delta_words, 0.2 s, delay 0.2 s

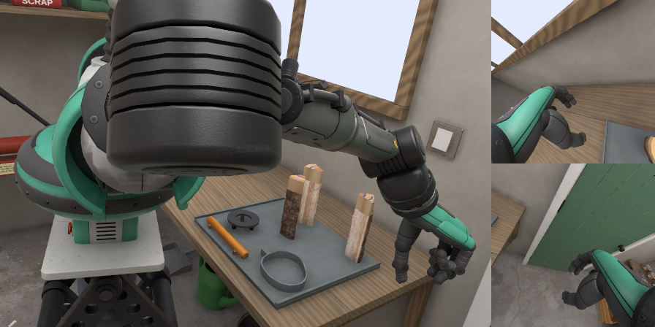R 296 346 481, 2 100 -2, 98 -1 19, 42, tips 15 18 125, 24 75 126, 7 75 125, -10 40 66, -21 39 60. L 185 369 1223, 1 100 1, -29 1 -96, 60, tips 15 -9 124, 24 -85 125, 7 -85 125, -10 -40 66, -21 -39 60. Base. Camera 643, 4 38 92, 99 -11 0

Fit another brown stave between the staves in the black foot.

R right 0 tipaway 0 close 1t500500500i500500500m500500500r500500500l501500500 L right 52 down 18 near 94 tipnear 1 ccw 39 tipleft 1 open 10t500507500i500493500m500493500r500500500l500500500 B500500500
